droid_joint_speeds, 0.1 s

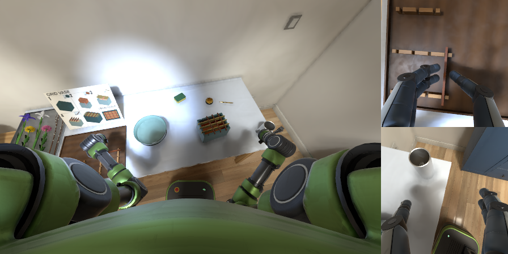R joints 38 -17 134 23 -78 103, 381 -446 218, 19 -49 -85, -86 -49 9, 126, tips 0 -75 146, 12 74 147, -12 74 147. L joints 48 1 96 10 -59 133, 375 592 73, -14 30 -94, 98 20 -9, 17, tips 0 18 145, 12 -16 147, -12 -16 147. Torso joints 662. Base. Camera 97 1 909, 48 0 -88, 0 -100 0

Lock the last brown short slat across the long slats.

[0.00, 0.00, 0.00, 0.00, 0.00, 0.00, 0.00, 0.000, 0.000, 0.000, 0.000, 0.000, 0.000, 0.000, 0.000, 0.000, 0.01, 0.00, -0.06, 0.02, 0.06, -0.03, 0.86, 0.000, 0.000, 0.000, 0.000, 0.000, 0.000, 0.000, 0.000, 0.000, 0.000, 0.000, 0.000, 0.00]
